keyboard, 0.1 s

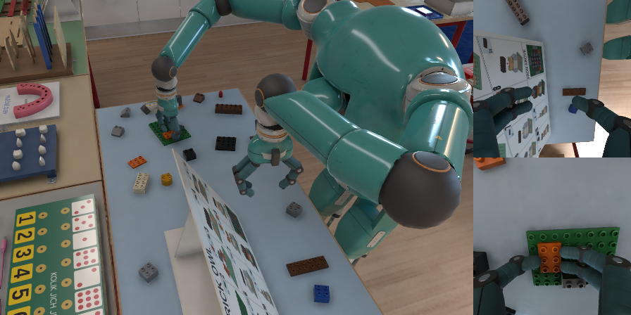R -193 795 1031, 0 100 -2, -53 2 85, 24, tips 0 -23 129, 12 18 130, -12 18 130. L 80 603 602, 0 100 0, 98 0 20, 56, tips 0 37 134, 12 -36 136, -12 -36 136. Base. Camera 804, 2 65 76, 100 -3 0

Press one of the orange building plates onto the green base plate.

R> a1 r4 s1 x15 thumb 0 -1 1 index 0 1 0 middle 0 1 0
